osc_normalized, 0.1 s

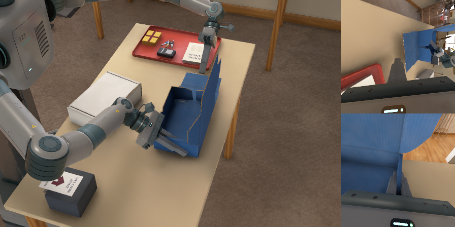R 725 -126 26, 83 6 -55, 0 -100 -10, 9. L 679 302 39, 1 -77 -64, 0 -64 77, 0. Base. Camera 967 -1016 1106, -22 68 -70, 95 30 -1

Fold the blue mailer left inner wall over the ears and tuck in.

[0.000, 0.000, 0.000, 0.000, 0.000, 0.000, 1.00, 0.002, -0.056, -0.018, 0.000, 0.000, 0.000, 1.00, 0.000, 0.000, 0.000]
